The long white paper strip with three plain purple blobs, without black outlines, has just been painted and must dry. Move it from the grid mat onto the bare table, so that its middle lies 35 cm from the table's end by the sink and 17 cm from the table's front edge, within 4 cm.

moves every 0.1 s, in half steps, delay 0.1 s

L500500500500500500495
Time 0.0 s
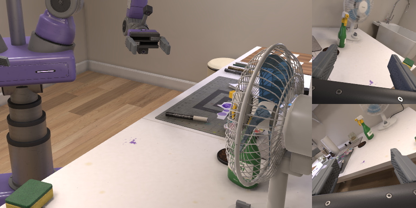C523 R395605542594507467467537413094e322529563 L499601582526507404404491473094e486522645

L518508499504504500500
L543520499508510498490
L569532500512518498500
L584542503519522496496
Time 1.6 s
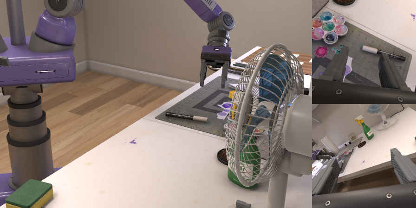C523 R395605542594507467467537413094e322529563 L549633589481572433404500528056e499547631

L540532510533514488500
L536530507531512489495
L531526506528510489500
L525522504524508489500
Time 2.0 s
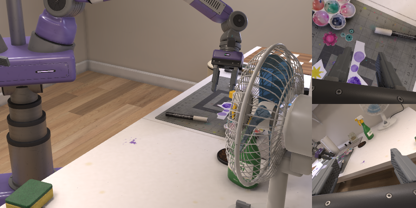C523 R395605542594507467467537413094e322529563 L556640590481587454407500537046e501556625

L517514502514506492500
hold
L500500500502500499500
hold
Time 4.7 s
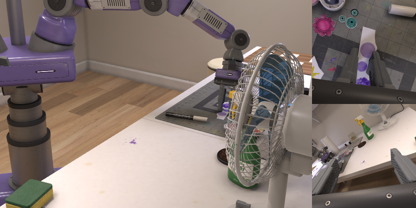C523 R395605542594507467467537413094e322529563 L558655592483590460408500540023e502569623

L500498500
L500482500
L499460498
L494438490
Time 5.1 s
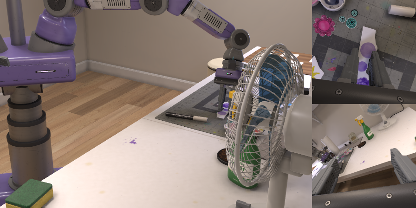C523 R395605542594507467467537413094e322529563 L558653592483590460408500540022e502565623

L487432485
L490454487
L495484496
hold
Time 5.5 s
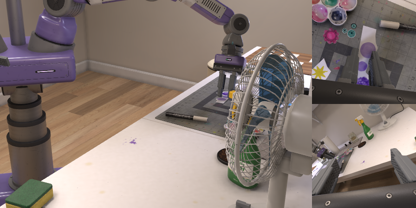C523 R395605542594507467467537413094e322529563 L557642589483590460408500540022e500556622

hold
hold
L498500497
L485496478500498500500
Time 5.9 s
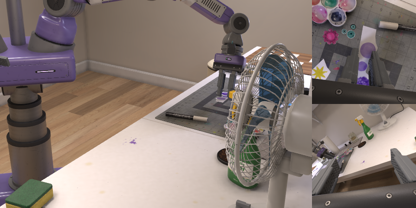C523 R395605542594507467467537413094e322529563 L556642589483590460408500540022e500556622

L470492455500496500500
L457488437500492500500
L450488427500490500500
L444488421500488500500
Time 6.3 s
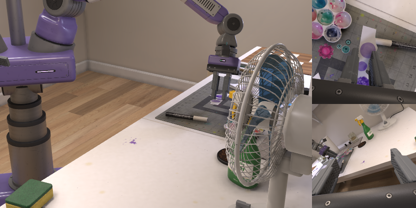C523 R395605542594507467467537413094e322529563 L548640577485590459406500535022e495548615

L442490418498488501500
L441490416498488501500
L441492416500486500500
L441494416500484500500
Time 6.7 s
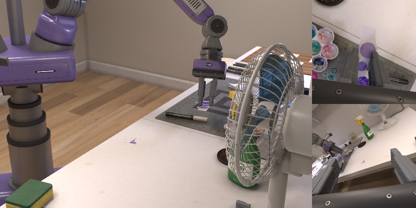C523 R395605542594507467467537413094e322529563 L537638561488590458404500527022e489541610

L441496416498484501500
L441500416498484501500
L441502416500486500500
L441502416499486498500
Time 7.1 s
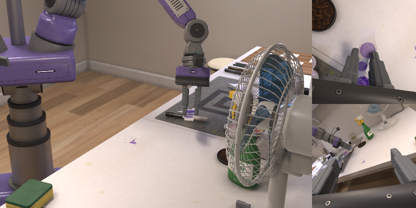C523 R395605542594507467467537413094e322529563 L522637540493590456401500514022e479537599

L443504415499484498500
L441506416498486501500
L441508416498488501500
L442514418500488500500
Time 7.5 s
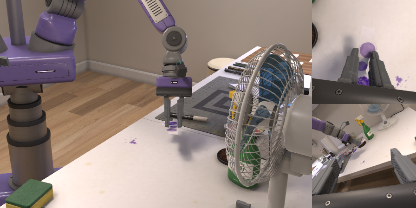C523 R395605542594507467467537413094e322529563 L510639522498589455400500504022e470538589

L444518417500490500500
L444528421500492500500
L452536431
L463544447
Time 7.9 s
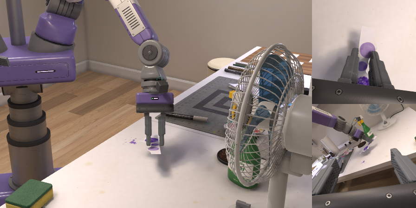C523 R395605542594507467467537413094e322529563 L498645505501589455400500498022e460547578

L477548467
L488546484497500499500
L496536493
L499524498
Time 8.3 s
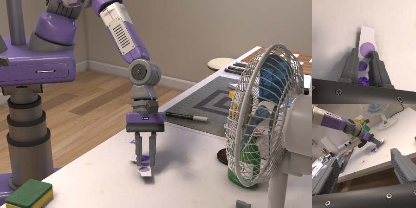C523 R395605542594507467467537413094e322529563 L494654500501589455400500498022e459555574

L500514500
hold
hold
L500500500500500500516
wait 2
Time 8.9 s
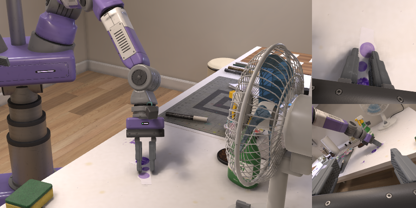C523 R395605542594507467467537413094e322529563 L494656500501589454400500498022e460556574

hold
hold
hold
L500498500
L499480503
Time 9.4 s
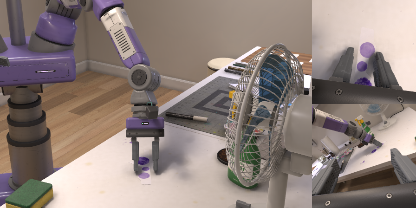C523 R395605542594507467467537413094e322529563 L494656500501589454400500498038e460556574

L498460505500500500519
L501440513
L499430523500500500537
L498424533
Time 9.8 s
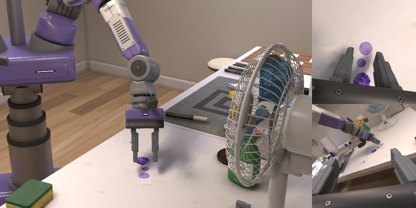C523 R395605542594507467467537413094e322529563 L495646502501589454400500498047e459545578

L499424542503500501539
L500434544
L500448537
L501472522500500500500
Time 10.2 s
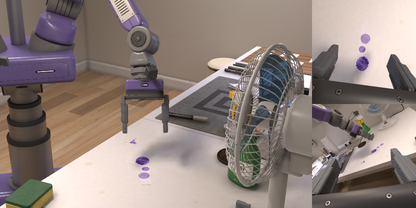C523 R395605542594507467467537413094e322529563 L494631511501589455400500498094e457531585

L499492507
hold
hold
hold
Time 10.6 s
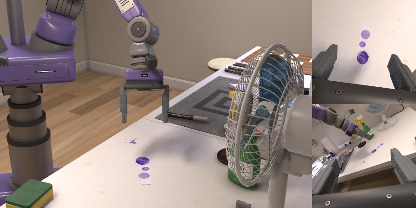C523 R395605542594507467467537413094e322529563 L494629513501589454400500498094e457530586

hold
L500500500
hold
hold
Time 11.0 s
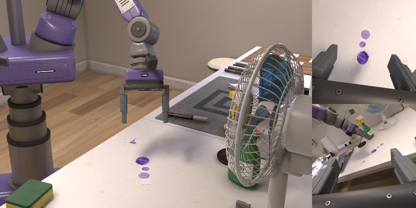C523 R395605542594507467467537413094e322529563 L494628513501589455400500498094e457530586

hold
hold
